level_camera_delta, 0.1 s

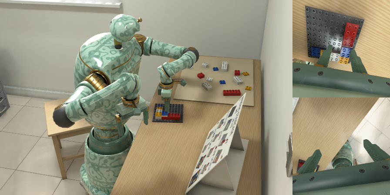R -97 911 1151, 1 100 0, -85 1 -53, 110. L 58 1075 1521, 1 100 0, -14 0 -99, 46. Base. Camera 1144, -3 56 83, 100 5 0

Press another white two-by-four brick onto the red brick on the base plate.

R500500500 L534498535501515500500 B500500500
